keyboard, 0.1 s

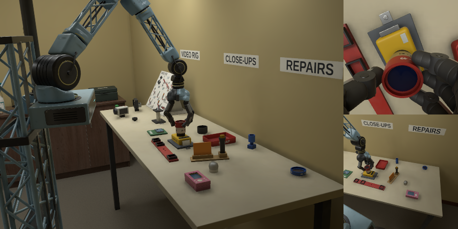R 16 449 1697, -1 100 0, 100 1 -10, 50, tips 0 -35 176, 30 23 176, 0 38 178, -30 24 177. Base. Camera 564, -1 23 97, 100 6 0

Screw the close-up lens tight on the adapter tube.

> w1 e11 x15
